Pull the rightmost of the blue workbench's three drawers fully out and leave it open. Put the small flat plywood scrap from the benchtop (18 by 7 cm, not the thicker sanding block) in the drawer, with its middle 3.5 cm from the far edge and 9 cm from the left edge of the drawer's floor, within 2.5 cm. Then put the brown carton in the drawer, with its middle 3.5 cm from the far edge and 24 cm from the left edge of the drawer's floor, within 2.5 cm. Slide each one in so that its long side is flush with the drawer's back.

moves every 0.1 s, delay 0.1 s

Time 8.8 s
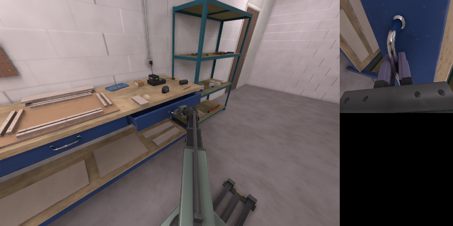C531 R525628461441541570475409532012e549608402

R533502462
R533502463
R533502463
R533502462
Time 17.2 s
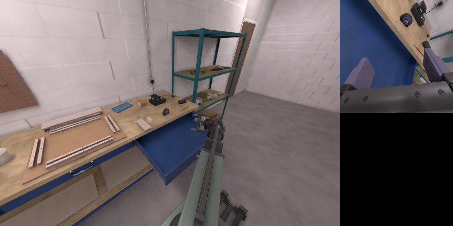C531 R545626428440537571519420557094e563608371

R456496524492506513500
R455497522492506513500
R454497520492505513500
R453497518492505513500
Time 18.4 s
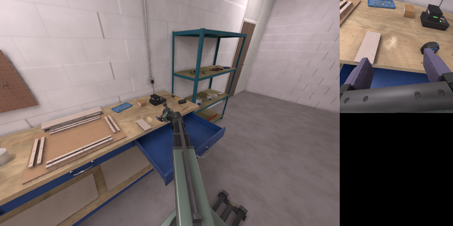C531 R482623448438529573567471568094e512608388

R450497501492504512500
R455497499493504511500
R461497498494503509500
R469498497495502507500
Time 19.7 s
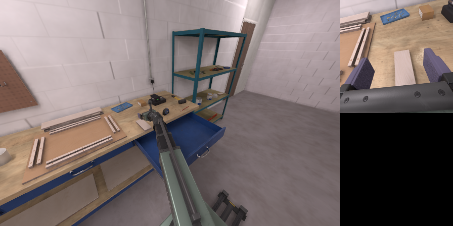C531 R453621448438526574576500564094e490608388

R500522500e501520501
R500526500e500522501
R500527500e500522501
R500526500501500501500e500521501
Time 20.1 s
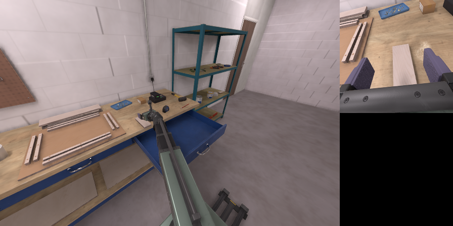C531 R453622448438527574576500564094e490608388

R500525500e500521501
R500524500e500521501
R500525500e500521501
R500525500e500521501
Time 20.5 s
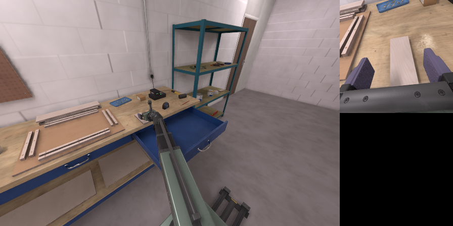C531 R453622448438528573576500564094e490608388

R500524500e500521501
R500524500e501521501
R500525500e500521501
R500523500e501521500
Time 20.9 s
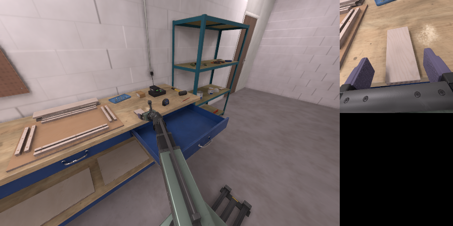C531 R453622448438528573576500564094e490608388

R500518500e501521500
R500511500e501514500
R500504500
hold
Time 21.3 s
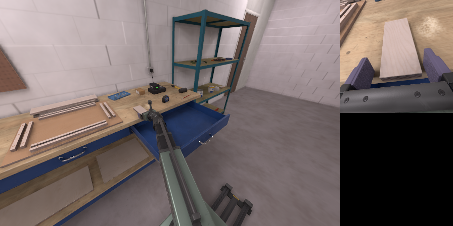C531 R453621448438526574576500564094e490608388

hold
hold
R500500500500500500492
hold
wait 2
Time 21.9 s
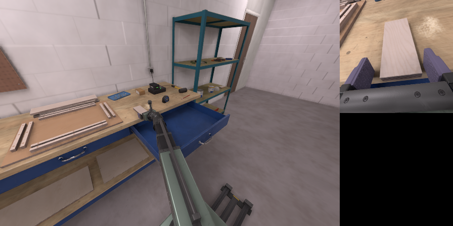C531 R453621448438526574576500564086e490608388

R500500500500500500492
hold
R500500500500500500492
hold
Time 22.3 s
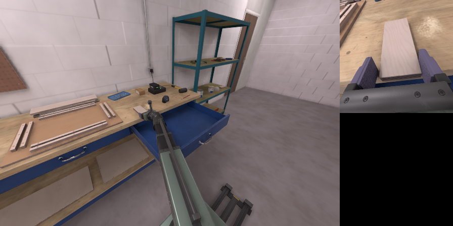C531 R453621448438526574577500564071e490608388

R500500500500500500492
hold
R500500500500500500492
hold
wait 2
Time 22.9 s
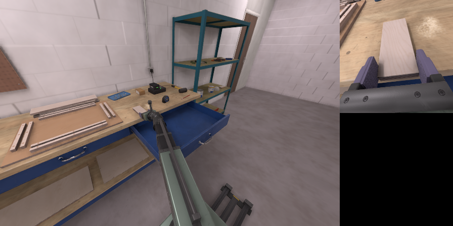C531 R453621448438526574577500564070e490608388

R500496500e501496501
R500490500e501490501
R500484500e501484500
R500478500e501481500
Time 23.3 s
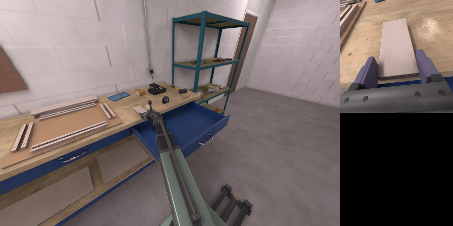C531 R453621448438526574577500564070e490609388

R500473500e501479500
R500471500e501478499
R500472500e501479500
R500475500e501479500
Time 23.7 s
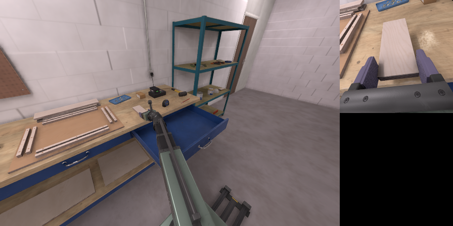C531 R453620448438524574577500564070e490608388

R500474500e501479500
R500475500e501479500
R500474500e501479500
R500475500e501479500
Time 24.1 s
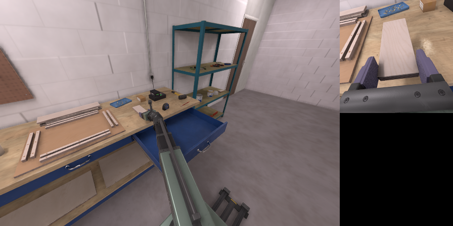C531 R453620448438524574577500564070e490608388

R500474500499500499500e501479500
R500474500e501479500
R500475499e501479500
R500475499e501479500
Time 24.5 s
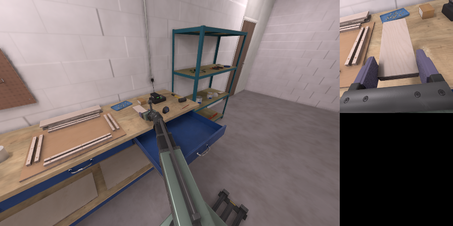C531 R453620448438524574577500564070e490608388

R500475500e501479500
R500477500e500479501
R500482500e500479501
R500488500e500487501
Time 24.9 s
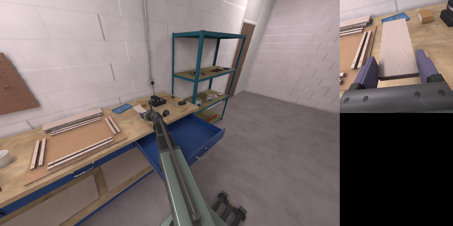C531 R453621448438526574577500564070e490608388

hold
hold
hold
hold
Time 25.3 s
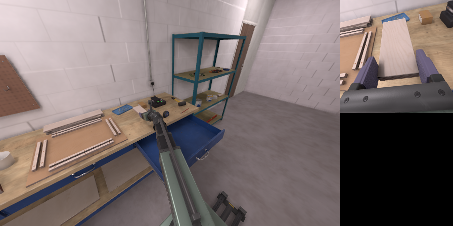C531 R453621448438526574577500564070e490608388

hold
B500495500
B500486500
B500477500
B500469500
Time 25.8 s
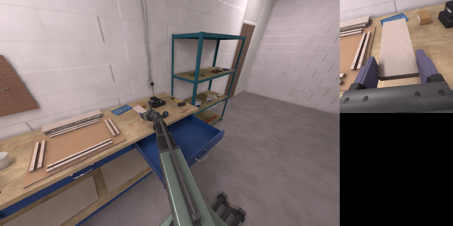C531 R453621448438526574577500564070e490608388

B500461501
B499453501
B499447501
B500442501
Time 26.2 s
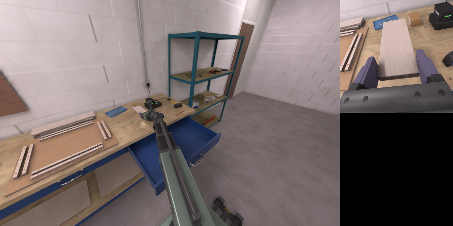C531 R453621448438526574577500564070e490608388

B500438501
B499435500
B499434500
B499433501
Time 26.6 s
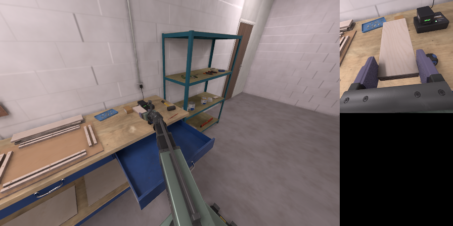C531 R453621448438526574577500564070e487608385

B499433501
B500434501
B499437501
B499441501
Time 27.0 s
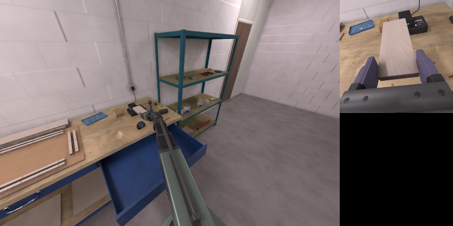C531 R453621448438526574577500564070e490608388

B500446501
B499452501
B499459500
B500467500
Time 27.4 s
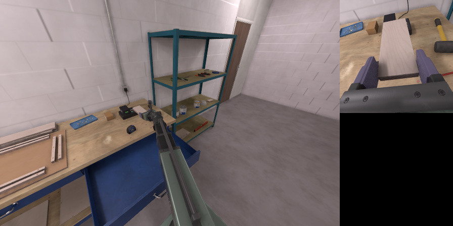C531 R453621448438526574576500564070e489608388

B499475500
B499483500
B500492500
hold
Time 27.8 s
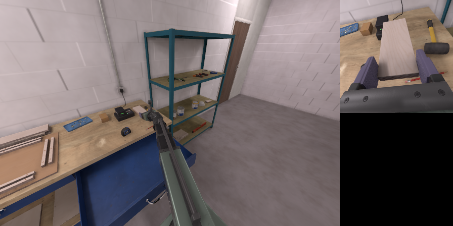C531 R453621448438526574576500564070e490608387

hold
hold
hold
hold
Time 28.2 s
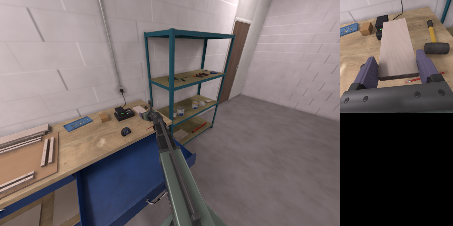C531 R453621448438526574577500564070e490608388

R490503508502500495500
R479507517503499490500
R470509523504498487500
R465508526506498485500
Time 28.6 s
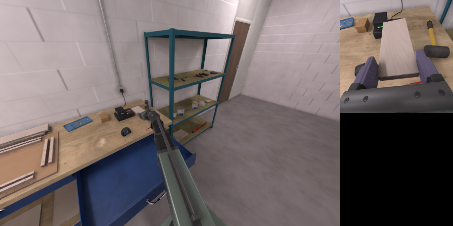C531 R445624454441532574575487565070e482608394

R461507527507499484500
R459506526508499484500
R458503525509498485500
R456501524509497485500
